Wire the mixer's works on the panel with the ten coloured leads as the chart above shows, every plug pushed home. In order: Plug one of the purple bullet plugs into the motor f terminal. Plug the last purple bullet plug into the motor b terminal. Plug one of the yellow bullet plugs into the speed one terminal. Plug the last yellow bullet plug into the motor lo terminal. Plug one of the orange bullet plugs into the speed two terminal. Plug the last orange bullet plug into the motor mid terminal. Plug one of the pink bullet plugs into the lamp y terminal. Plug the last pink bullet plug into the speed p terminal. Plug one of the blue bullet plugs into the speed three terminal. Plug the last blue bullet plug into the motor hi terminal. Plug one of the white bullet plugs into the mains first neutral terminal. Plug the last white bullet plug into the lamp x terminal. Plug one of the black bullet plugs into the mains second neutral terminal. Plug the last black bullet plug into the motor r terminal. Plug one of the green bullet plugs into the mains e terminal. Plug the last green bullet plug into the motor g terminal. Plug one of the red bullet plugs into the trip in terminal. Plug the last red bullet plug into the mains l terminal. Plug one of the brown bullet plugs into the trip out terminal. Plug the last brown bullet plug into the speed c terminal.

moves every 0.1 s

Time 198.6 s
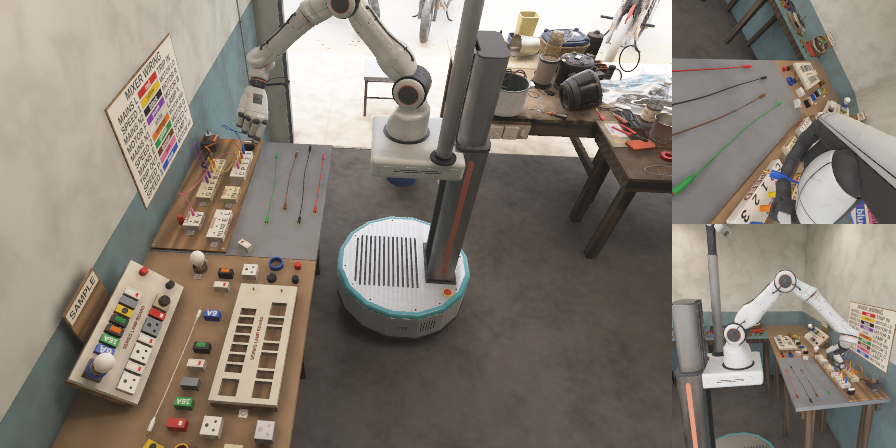C546 R420754617462592493519500402000t524554654i526580656m509564589r485561580l469559573e510631623

R481490523495481523500
R478491518493481523500t502513494i502486493r500501499
R472492511491482523500l501501499
R465494504489482522500
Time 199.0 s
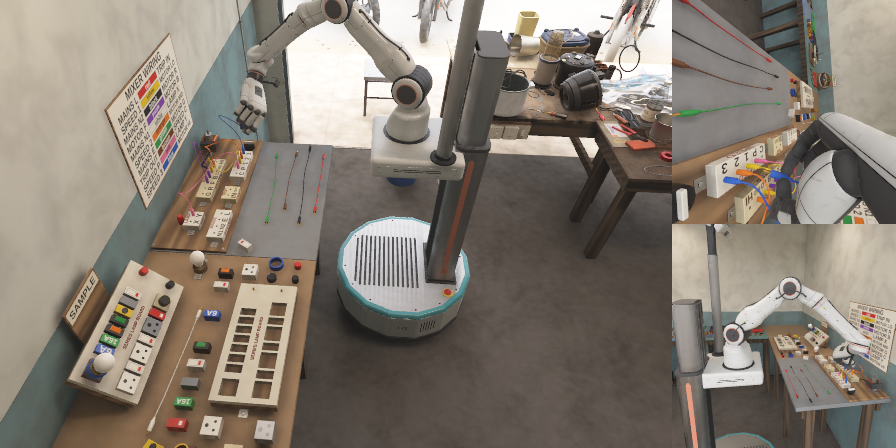C546 R408749623438572468547501412000t524554654i526580656m509564589r485561580l469560572e506638632

R457496492490485518500
R451500480494491510500
R450507472497496505500
R452517468
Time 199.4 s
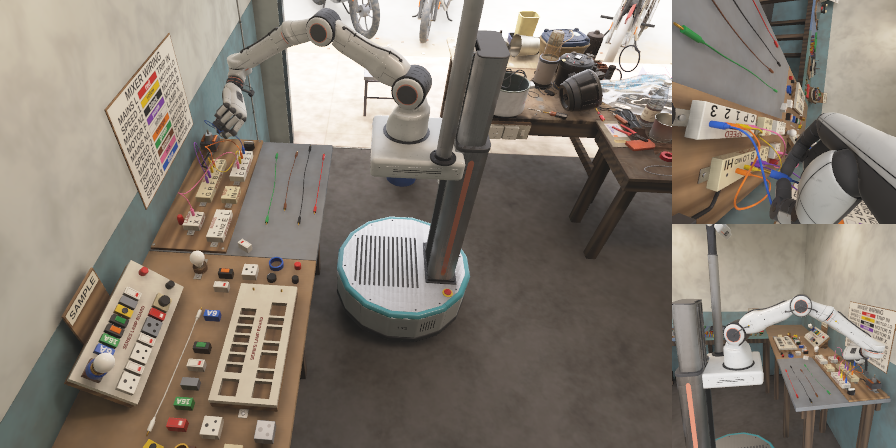C546 R389749615435561455558501418000t524554654i526580656m509564589r486561579l469560572e493658634

R465529474
R483539486
R497538496
R503529500
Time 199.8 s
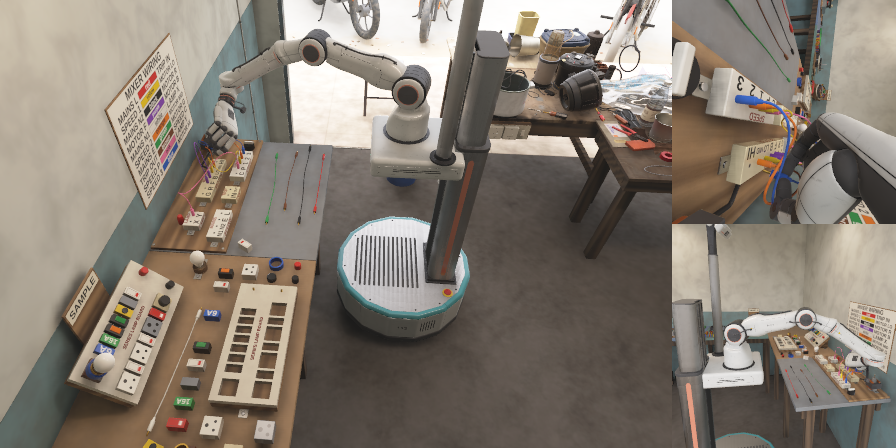C546 R379765609434560454558501418000t524554654i526580656m509564589r486561579l469560572e486674632

R504518501
R503507501
R502501500
hold
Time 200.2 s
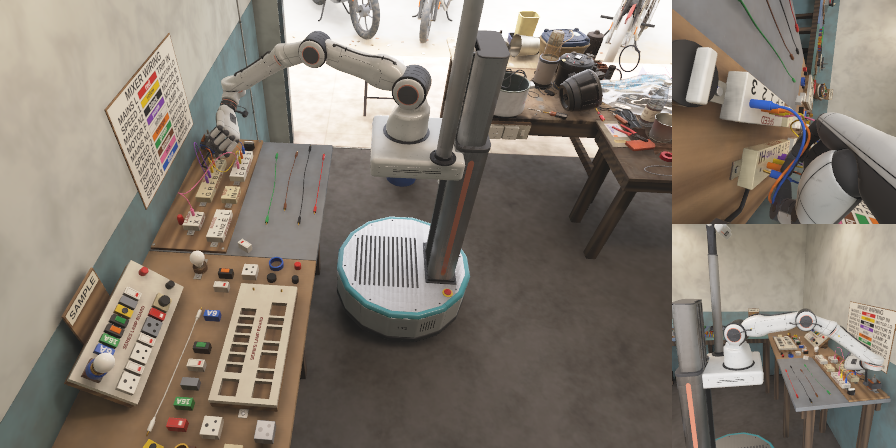C546 R380768609434559455557501418000t524554654i526580656m509564589r486561579l469560572e486676632

hold
R499502496
R497505493
R498505493
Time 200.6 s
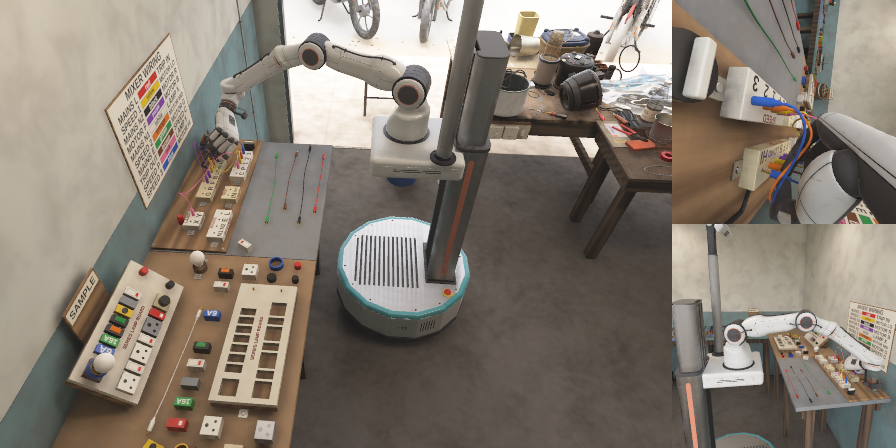C546 R379770607434560455557501418000t524554654i526580656m509564589r486561579l469560572e485677631

R499502495
R499501497
R499502497
R499502499
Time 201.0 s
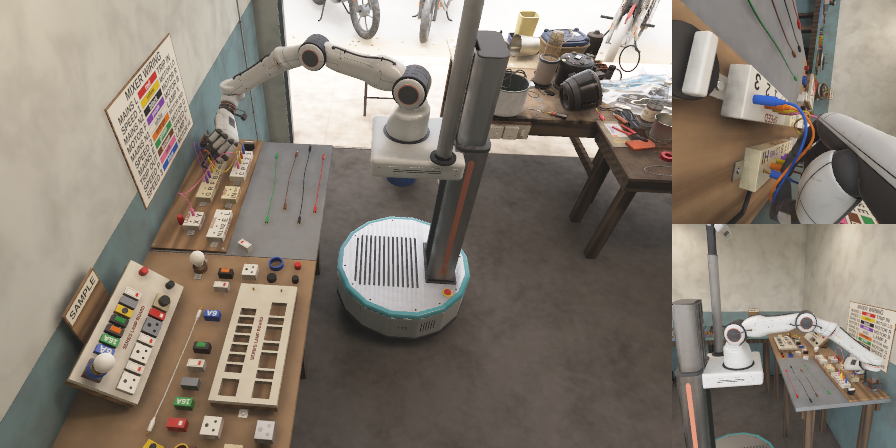C546 R379771606434560455557501418000t524554654i526579656m509564589r486561579l469560572e485678631

R500502501
R501501502
R502501502
R503501503498500500500
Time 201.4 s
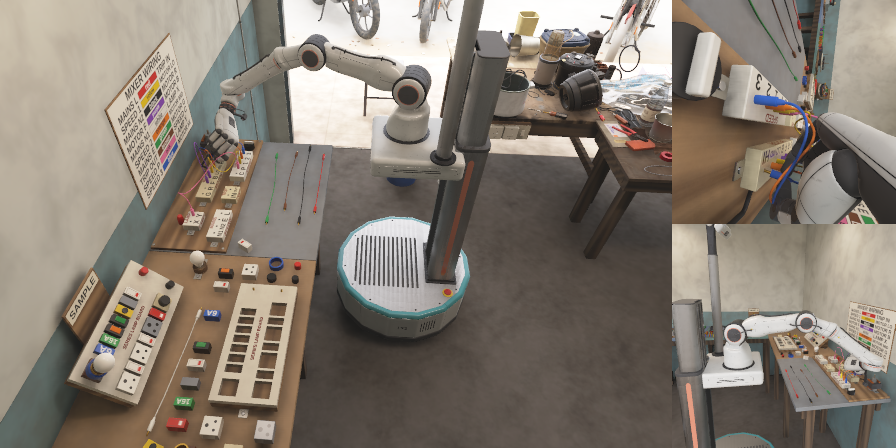C546 R379771607434559454557501418000t524554654i526580656m509564589r486561579l469560572e485678631

R505501505494500500500
R505501506491500498500
R505501505491500497500
R504501503494500499500
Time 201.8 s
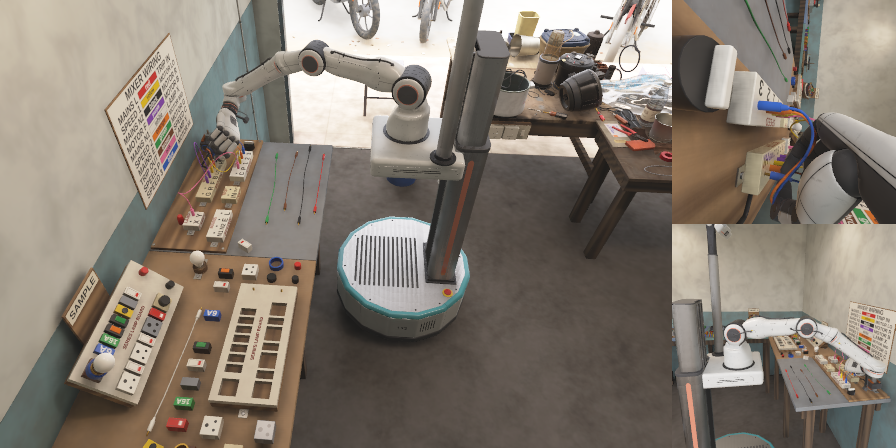C546 R380771608435556448557490418000t524554654i526580656m509564589r486561579l469560572e485684634

hold
hold
hold
R502501501t504521489i505479488m500500501r500500501l500499501
R502502501t505528484i506473483
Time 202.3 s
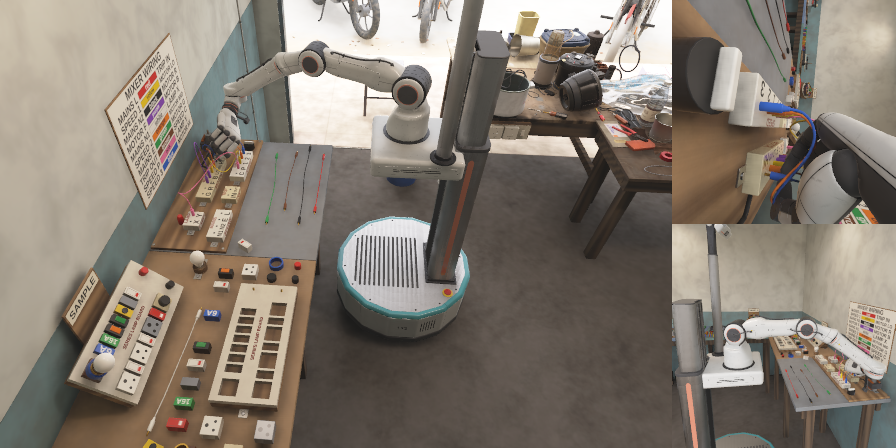C546 R380771608435555448557490418000t524554654i526580656m509564589r486561579l469560572e485685635

R502504501t505528483i506473482r499500500
R502507502r500500499l501500500
R503509502t506528483m500500499
R503510502t506527484i506472482
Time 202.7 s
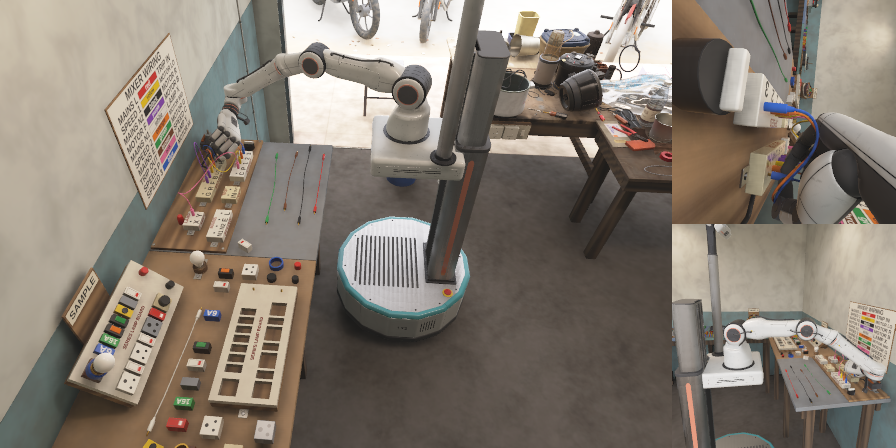C546 R380772609435555448557490419000t523556653i526580656m509564590r485561580l469559573e485687635

R503511503
R503512503500500499500
R502512503
R502510503
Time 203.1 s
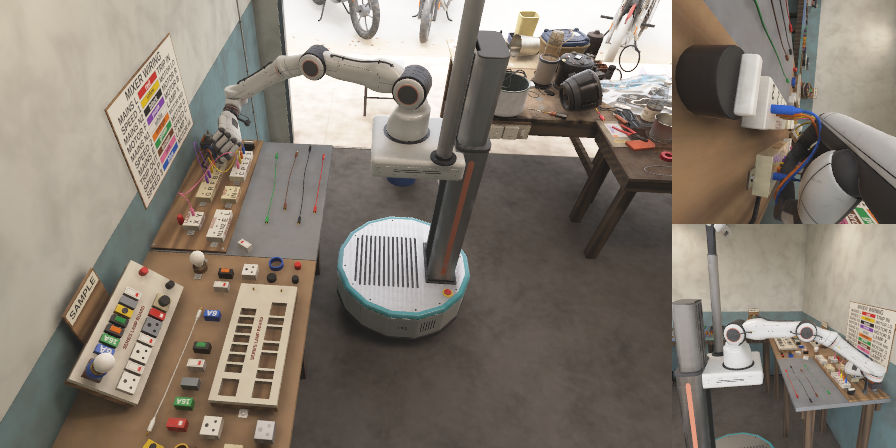C546 R381774609435555448557489419000t520556653i526580656m509564589r486561580l469559573e484689635

R501510503
R501510502
hold
R500509501
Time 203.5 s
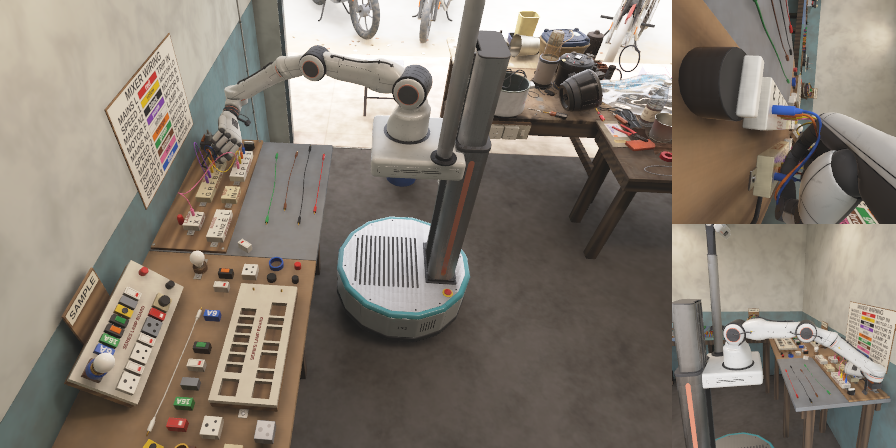C546 R381774610436556448557489418000t519557652i526580656m509564589r486561580l469559573e484690635

hold
hold
R500505501t509523487i505474484m500500501r500500501
R500501500t508510495i503487492m500499507r500498505l501498505
R500501500t506495500i500502498m500497511r500495508l501497510
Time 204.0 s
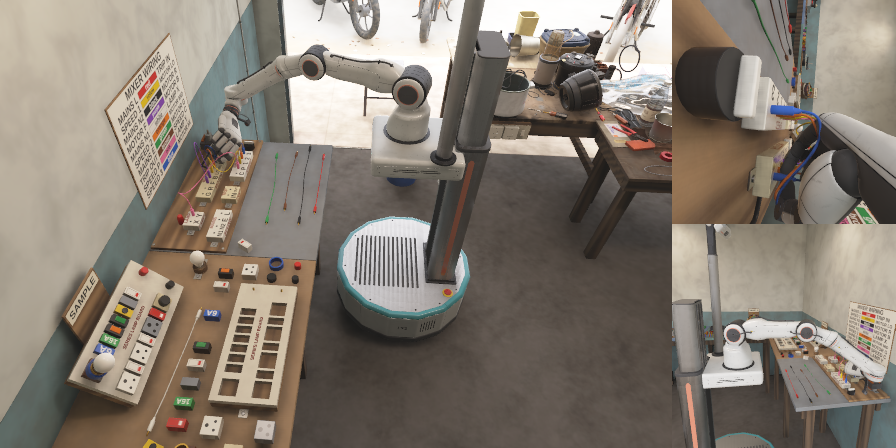C546 R381774609436556448557489418000t520556653i527580656m509563591r486560581l469559574e484689635

R501501501t504489502i498507500m499499509r500498507l501498507
R508497506t503488503i498508501m499500509r500499504
R516489513t501489502i498507501m499501507r500500503l500500503
R527478520t502493502m500500503r500500503
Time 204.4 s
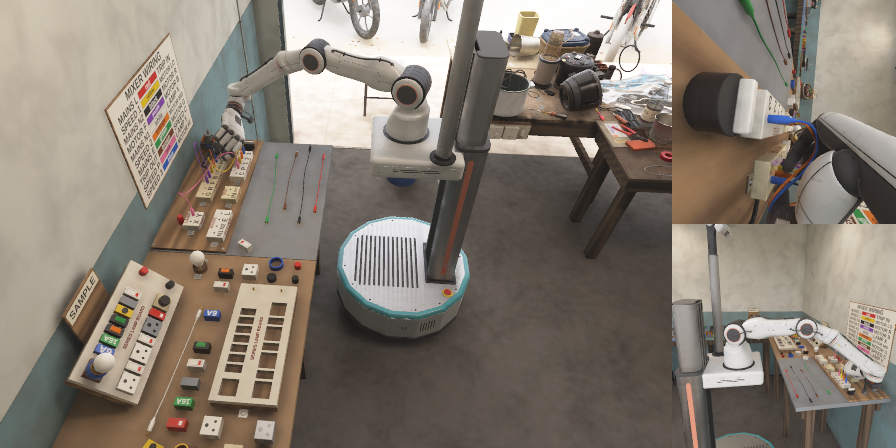C546 R385772613435555448557489418011t525544655i525589657m509562604r486557589l469556582e486684637

R535471524t501496501i499500500m500500502r500500503
R540466524501500499500t500502500r500500503l501499502
R541465521503502498500t499504499i500498500r500500503
R538467515505507496500t499505499
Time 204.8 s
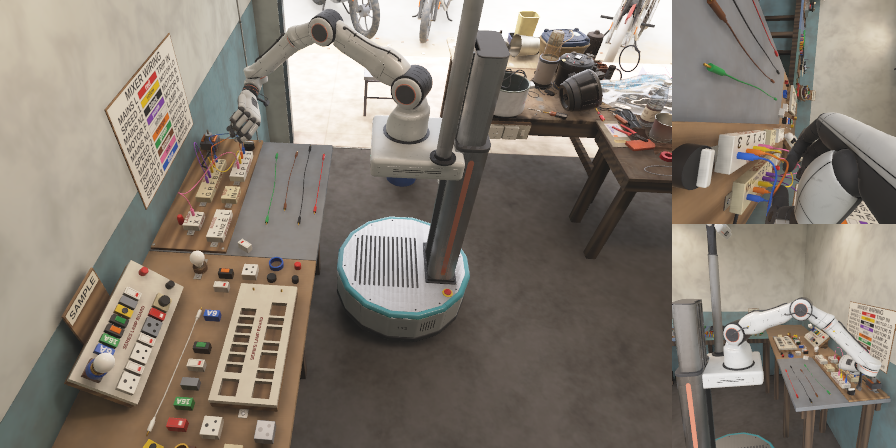C546 R400759622434557451555491417011t525543655i525589657m509562605r486557593l470555585e495661641

R533473508506511494500i500498499
R530476504507513493500t500507497i501492497m500500497r500500498l500501497
R530477501507515493500t501512495i502487494m500500495r500500496l501500496
R531477498507517492500t500500499i500499500m500500501r500499500l501500500
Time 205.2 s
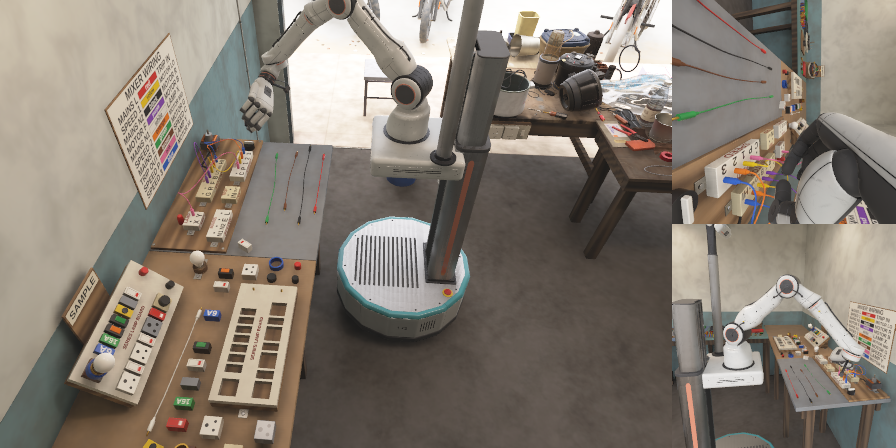C546 R414749626431566471535496407000t525551652i526582654m509561602r486557592l470556582e510636636

R532478494506517492500t500495502i499505502r500500502l500500502
R534479488505516492500m500500503
R532482485504513493500m500501501l500500501
R524488485502507496500i500501501
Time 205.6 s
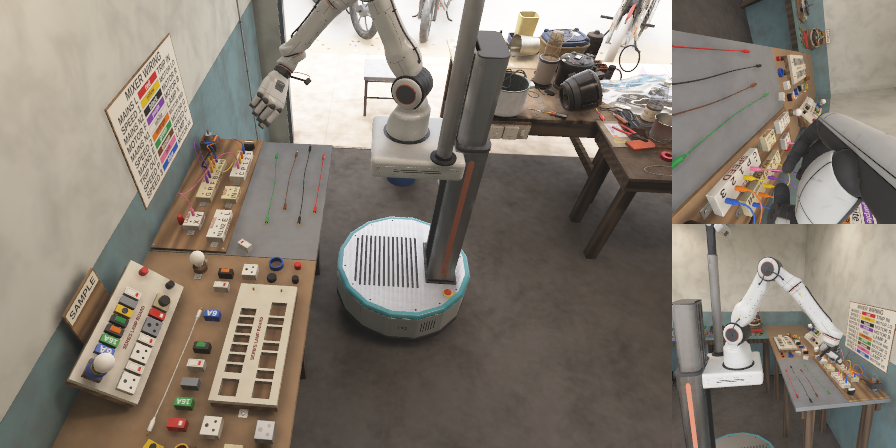C546 R429740622434575495510502400007t525546654i525587656m509562605r486557593l470555585e528618624

R515494490500502498500
R507497496
R502499499
hold
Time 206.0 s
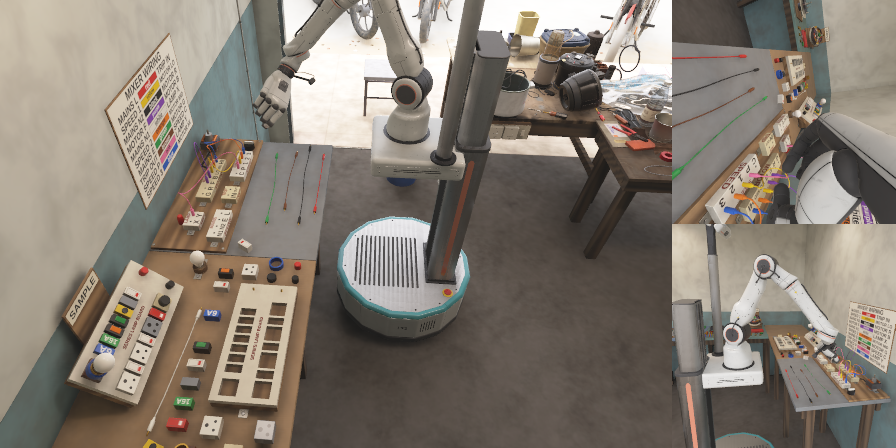C546 R432739620435576495509501400008t525546654i525588657m509562605r486557594l470555585e532616621

R500500500500500500500
hold
hold
R498500488
R495502475
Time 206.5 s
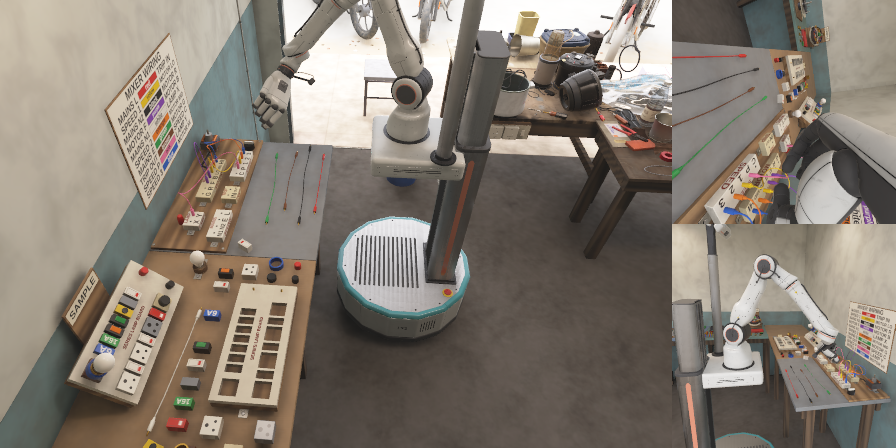C546 R431740620435576496508501400008t525546654i525588657m509562605r486557594l470555585e532616621

R491504458
R488504447499500501500
R487505440495502501500
R487506439490504501500
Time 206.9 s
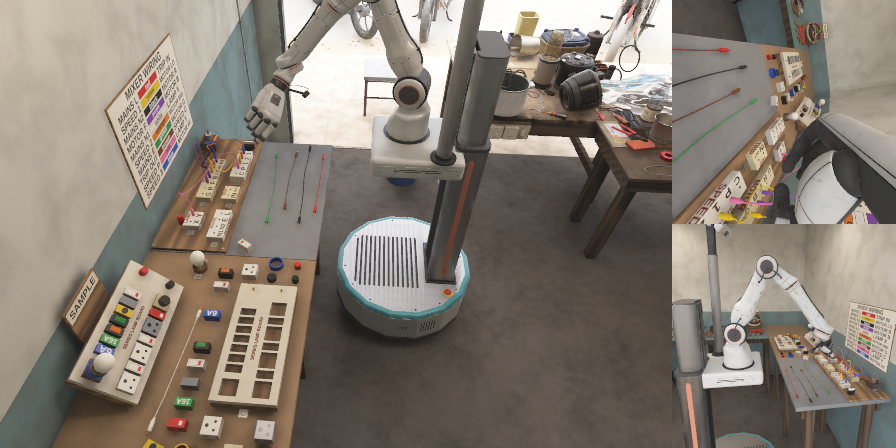C546 R426742597435576495507499400008t525546654i525588657m509562605r486557594l470555585e529616614

R487506441486508502500
R487507443483511502500
R489506447483513502500
R490505452485514501500
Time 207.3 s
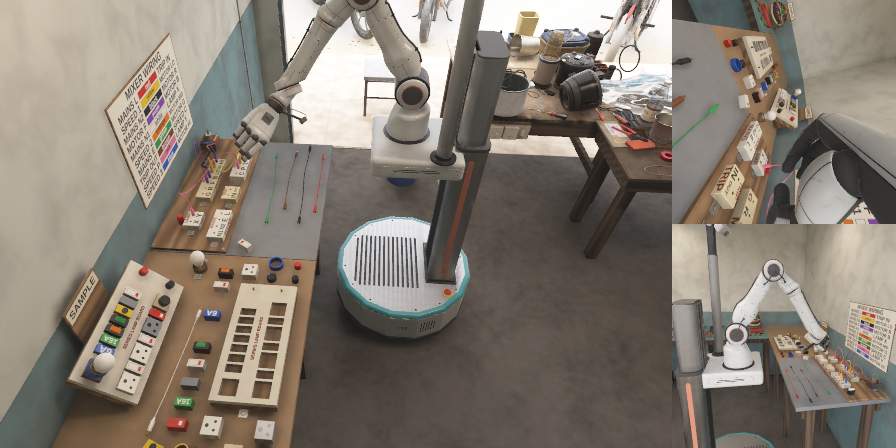C546 R419745571433574489491477403008t525546654i525588657m509562605r486557594l470555585e522619607

R492505458487515501500
R492504461489515502500
R493505464491515502500
R494504467492515502500
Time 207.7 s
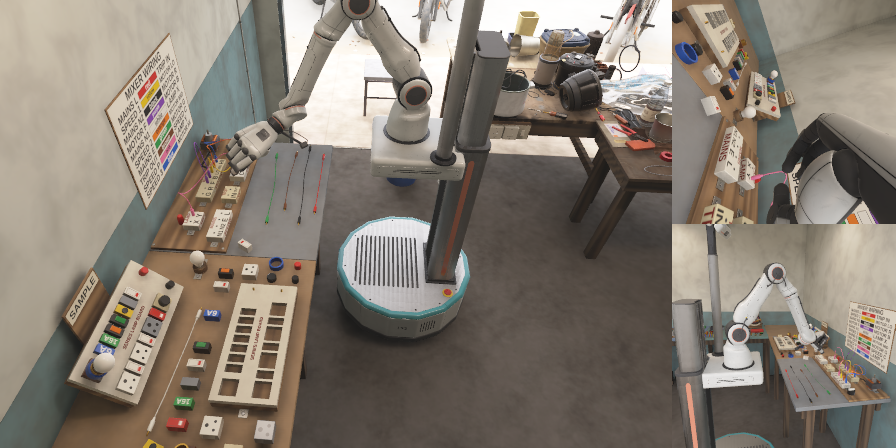C546 R415747555431572491472463411008t525546654i525588657m509562605r486557594l470555585e518622596

R495504468493516502500
R494503469494516502500
R494503471495516501500
R495503473496516501500
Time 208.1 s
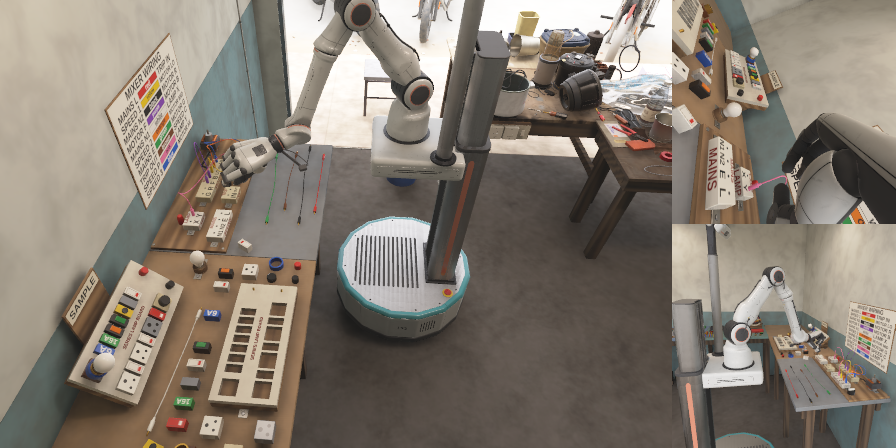C546 R412749540430572502451454426008t525546654i525588657m509562605r486557594l470555585e516625584

R496503474496517501500
R496502475496518501500
R496503476495518500500
R496503477494519500500
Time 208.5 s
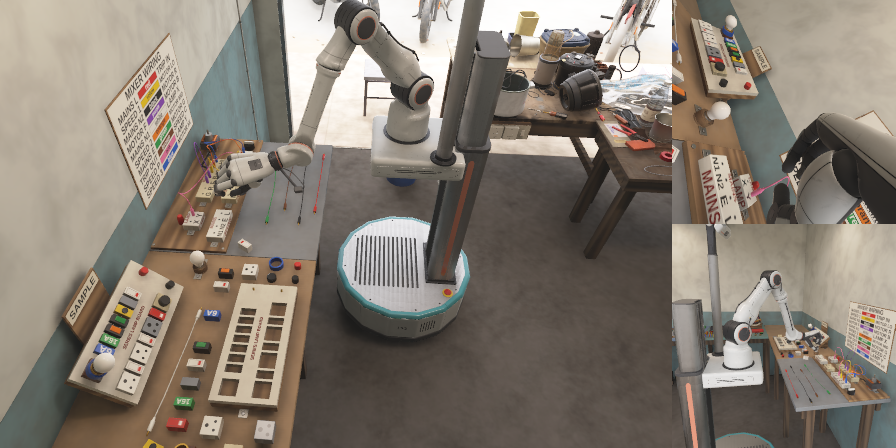C546 R410751530432572513435450443008t525546654i525588657m509562605r486557594l470555585e517630570

R496502478494520499500
R496502478493521498500
R496502479491522498500
R496502480489522497500
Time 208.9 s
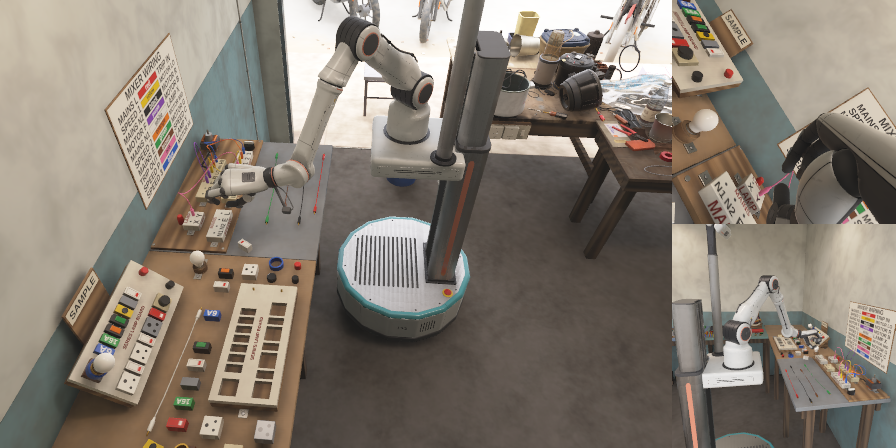C546 R408753519442578524419447476008t525546654i525588657m509562605r486557594l470555585e518637558

R496502481487522495500
R495502482485523493500
R495503483483524492500
R496503483482523491500
